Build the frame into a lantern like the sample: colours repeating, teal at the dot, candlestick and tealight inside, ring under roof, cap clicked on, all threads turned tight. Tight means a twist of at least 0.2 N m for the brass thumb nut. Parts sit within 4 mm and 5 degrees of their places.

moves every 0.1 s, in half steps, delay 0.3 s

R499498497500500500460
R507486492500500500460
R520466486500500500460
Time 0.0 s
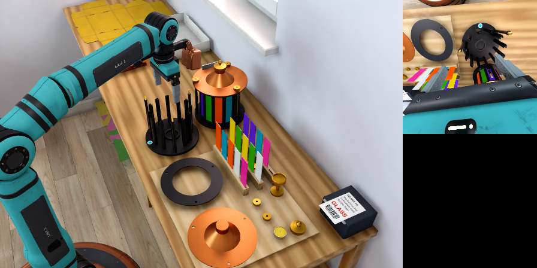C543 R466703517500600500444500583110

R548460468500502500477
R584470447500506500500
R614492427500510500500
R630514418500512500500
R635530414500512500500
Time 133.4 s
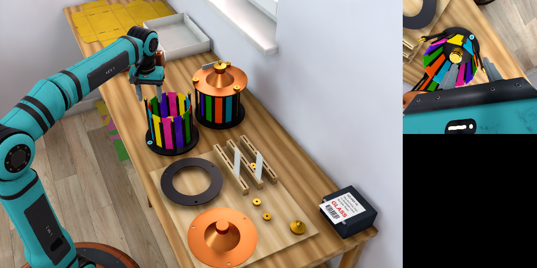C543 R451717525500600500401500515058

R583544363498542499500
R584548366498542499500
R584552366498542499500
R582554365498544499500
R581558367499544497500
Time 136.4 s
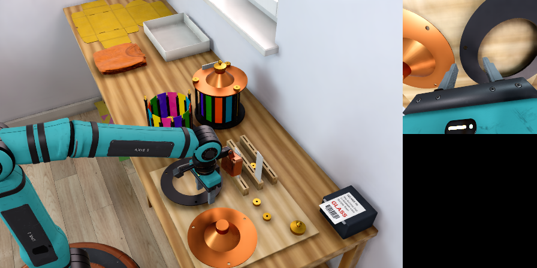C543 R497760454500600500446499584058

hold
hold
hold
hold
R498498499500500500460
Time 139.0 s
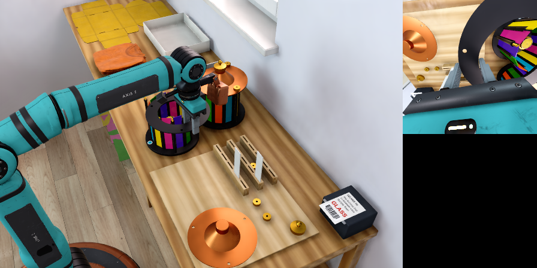C543 R485712489501600499445501584041

R465534597502498501500
R476546562
R487540531
R496526511
hold
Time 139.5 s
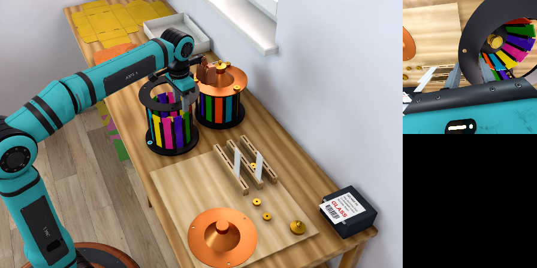C543 R477715513501600499445501583041

hold
hold
R498498499502500501500
hold
R498498499
R498500499
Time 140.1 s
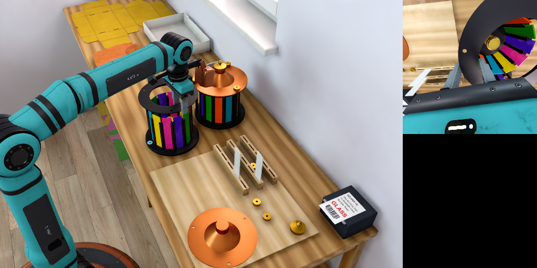C543 R476718514501600500445501583041

R498504499
R498508499
R498510499502500501500
R498512499
R498512499
R498512499
R498512499
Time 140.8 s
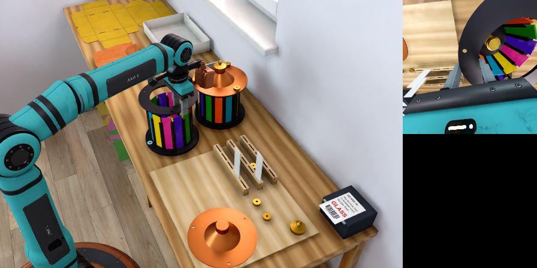C543 R476720514500600500445501583041

R498512499
R499512497
R499512497
R499512497
R498512499
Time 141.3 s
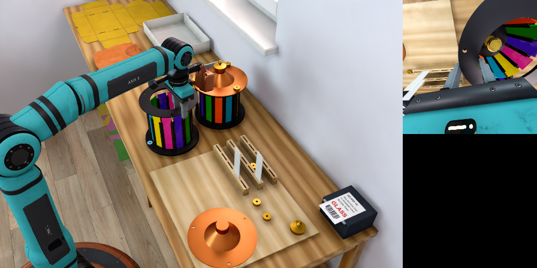C543 R476723514500600500445500583041

R498512499502500501500
R498512499
R498512499
R498512499
R498510499
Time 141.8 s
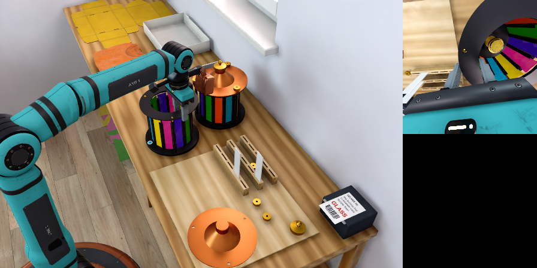C543 R476727514500600500445500583041

hold
hold
R499498497
hold
hold
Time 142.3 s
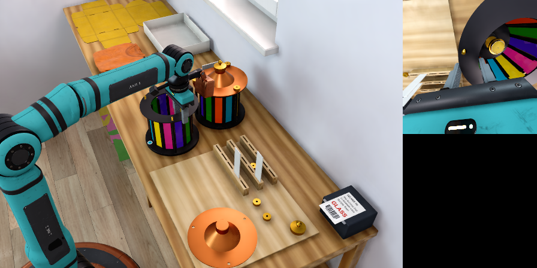C543 R476729514500600500445500583041

hold
hold
hold
R499496497
hold
hold
hold
R499498497500500500517
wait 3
